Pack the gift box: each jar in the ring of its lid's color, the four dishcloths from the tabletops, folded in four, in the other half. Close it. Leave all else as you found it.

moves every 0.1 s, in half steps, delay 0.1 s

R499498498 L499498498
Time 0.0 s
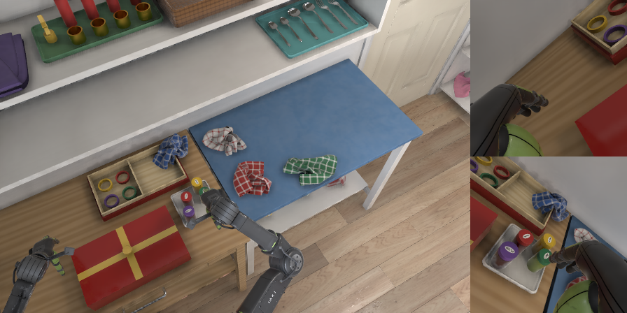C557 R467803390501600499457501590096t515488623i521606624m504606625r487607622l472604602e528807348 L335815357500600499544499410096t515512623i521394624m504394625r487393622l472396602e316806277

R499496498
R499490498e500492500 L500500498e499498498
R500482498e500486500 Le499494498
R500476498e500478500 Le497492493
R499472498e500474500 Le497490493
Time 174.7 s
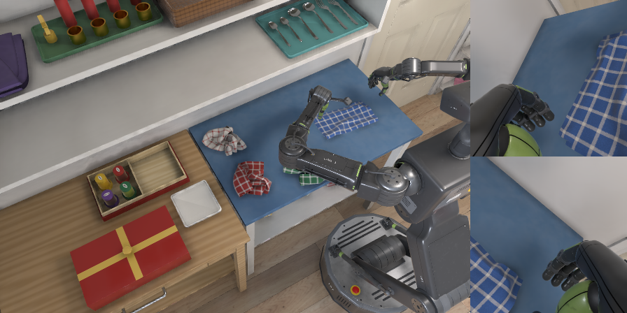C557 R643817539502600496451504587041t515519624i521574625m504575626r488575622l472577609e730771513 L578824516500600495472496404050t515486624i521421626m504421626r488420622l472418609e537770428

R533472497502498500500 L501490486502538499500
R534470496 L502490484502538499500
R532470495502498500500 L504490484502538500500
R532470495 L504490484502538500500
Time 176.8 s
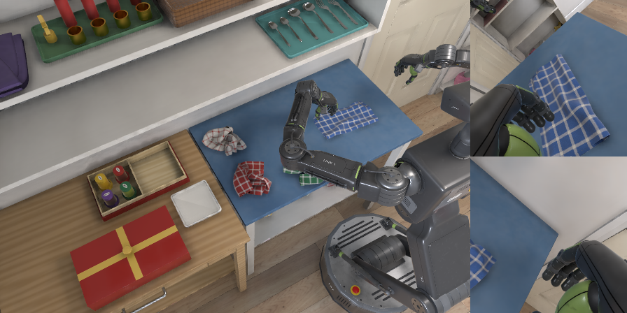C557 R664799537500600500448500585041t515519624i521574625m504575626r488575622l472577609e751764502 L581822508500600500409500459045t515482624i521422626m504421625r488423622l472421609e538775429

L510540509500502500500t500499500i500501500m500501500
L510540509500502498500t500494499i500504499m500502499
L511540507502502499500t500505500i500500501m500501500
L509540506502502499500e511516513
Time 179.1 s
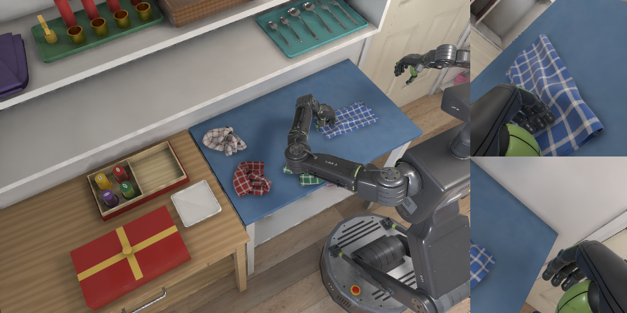C557 R664799537500600500448500585041t515519624i521574625m504575626r488575622l472577609e751764502 L585845511502600501408502462042t515481625i521425625m504425625r488424622l472422609e544787433

L499498498
hold
hold
Lt500494500i500504501m500505500r500505500l500506500
hold
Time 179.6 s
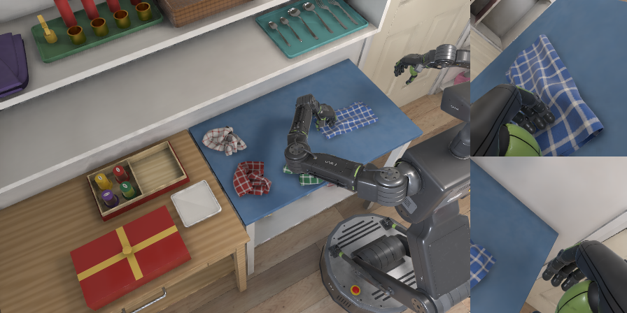C557 R664799537500600500448500585041t515519624i521574625m504575626r488575622l472577609e751764503 L585845511502600501408502462041t515481625i521425625m504425625r488424622l472422609e544787433

Li500505500m500505500r500505500l500506500
Lt500494500i500507500m500505500r500505500l500506500
Lt500495500i500507500m500505500r500505500l500505500
L500500498t500495500i500506500m500505500r500505500l500505500
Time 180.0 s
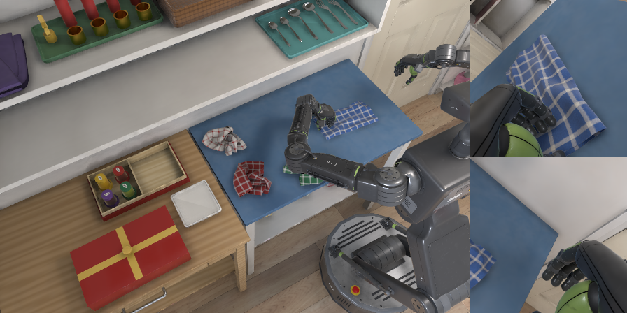C557 R664799537500600500448500585041t515519624i521574625m504575626r488575622l472577609e751764502 L585845511502600501408502462028t515475625i521431626m504431625r488431622l472430609e544787433

Lt500494500i500507500m500505500r500505500l500505500
L499502498t500495500i500508500m500505500r500505500l500505500
Lt500494500m500505500r500505500l500505500
Lt500494500i500510499m500506500r500506500l501505500
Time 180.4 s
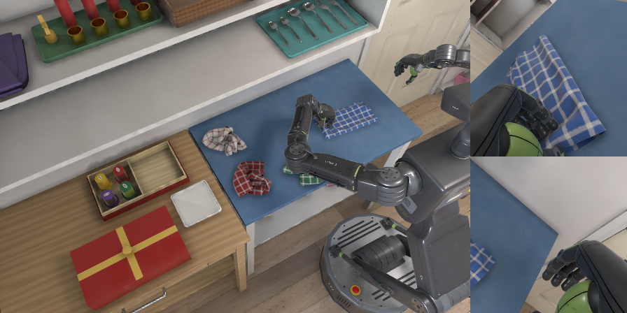C557 R664799537500600500448500585041t515519624i521574625m504575626r488575622l472577609e751764502 L585845512502600501408502462017t515469625i521437627m504437626r488437622l472437609e544787433

Lt500493499i500510498m500506499r500506500l501505500
L499502498t500492499i500510499m500506500r500506500l500505500
Lt500495499i500509499m500505500r500506500l500505500
L500500498500502500500t500497499i500506499m500505500r500506500l500505500
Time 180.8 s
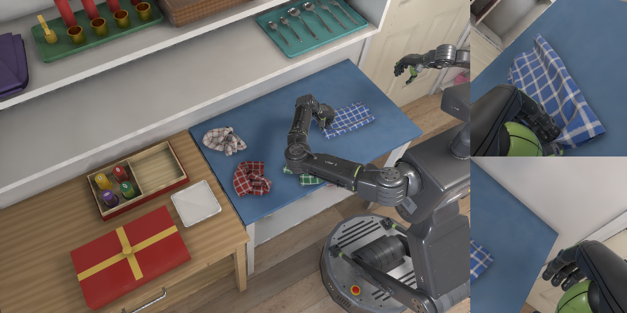C557 R664799537500600500448500585041t515519624i521574625m504575626r488575622l472577609e751764503 L584845512502600501408502461005t515465625i521446626m504444625r488444622l472443609e544787433

Li500507498m500506500r500506500l500505500
Lm500506499r500506500l500505500
Lm500506499l500505500
Lt500493498i499503499m500502499
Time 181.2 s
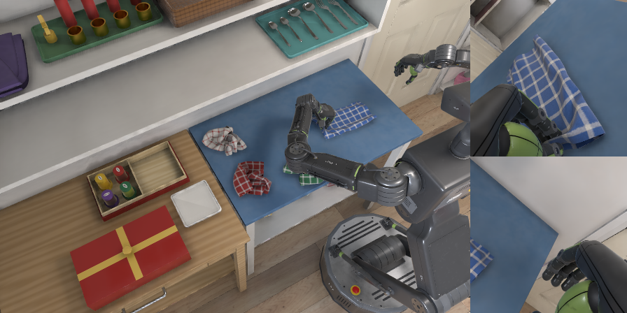C557 R664799537500600500448500585041t515519624i521574625m504575626r488575622l472577609e751764503 L585845512502600501407502462001t516466625i522451625m504449626r488451622l472449609e544787433

Lt500487496i499505498m500502498
Lt501481495i498508497m500504498
Lt501481494i498509496
hold
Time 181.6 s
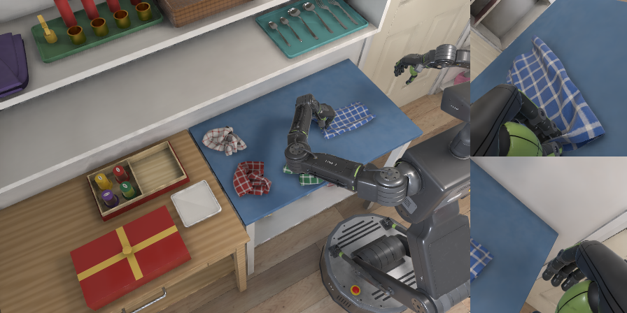C557 R664799537500600500448500585041t515519624i521574625m504575626r488575622l472577609e751764503 L584845512502600501407502462000t515464625i521450626m504450625r488453622l472451609e544787433

hold
Li500511496m501504498
hold
hold
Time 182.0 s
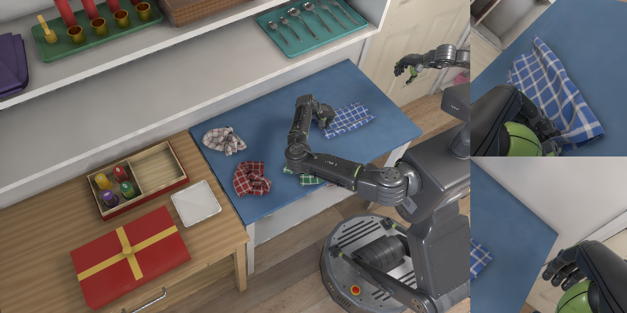C557 R664799537500600500448500585041t515519624i521574625m504575626r488575622l472577609e751764503 L584845512502600501407502462000t515463625i521450626m504450625r488453622l472451609e544787433

hold
Lt501482494
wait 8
L503492497
L502484499
L502476499
L502474499
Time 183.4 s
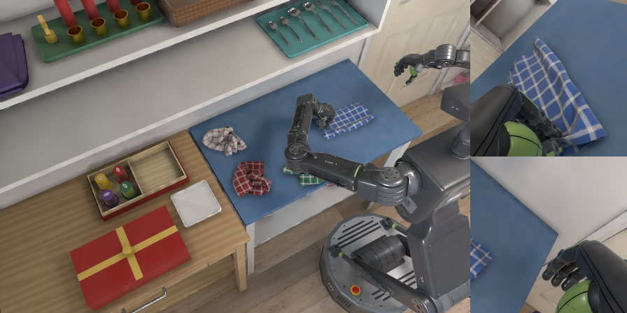C557 R664799537500600500448500585041t515519624i521574625m504575626r488575622l472577609e751764503 L585844512502600501407502462000t515463625i522450625m504451625r488453622l472451609e544786433

L504474499m500504498
L504476499
L502478500
L500480500
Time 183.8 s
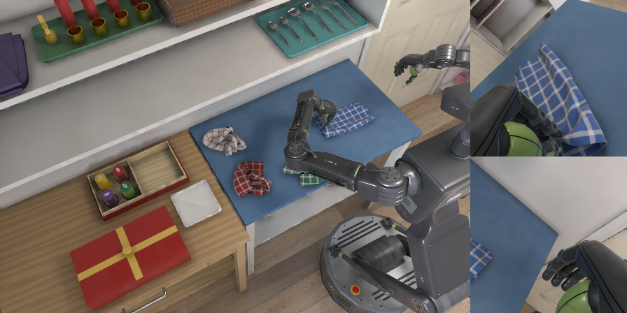C557 R664799537500600500448500585041t515519624i521574625m504575626r488575622l472577609e751764502 L586839512502600501407502462000t515463625i522450625m504451625r488453622l472451609e543784434

hold
hold
hold
hold
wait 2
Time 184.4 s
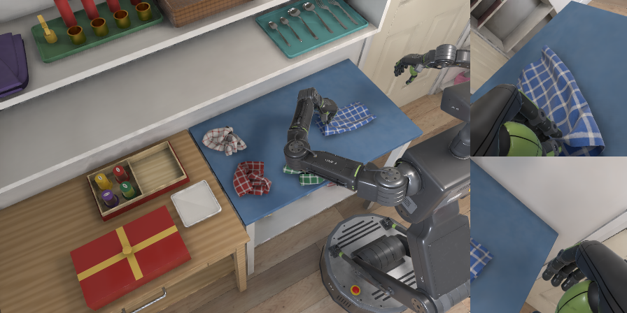C557 R664799537500600500448500585041t515519624i521574625m504575626r488575622l472577609e751764502 L586837512502600501407502462000t515463625i522450625m504451625r488453622l472451609e543783434

hold
L500508498
L500518498500498498500
L502524499
L502524499501500496500
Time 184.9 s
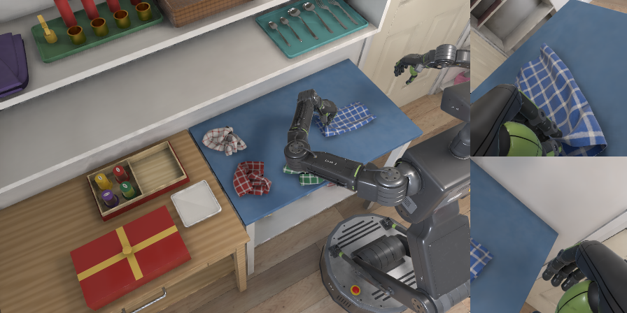C557 R664799537500600500448500585041t515519624i521574625m504575626r488575622l472577609e751764502 L586840512503600501408503462000t515463625i522450625m504451625r488453622l472451609e544785434

L502522499
L502518499503500497500
L500510498502500499500
hold
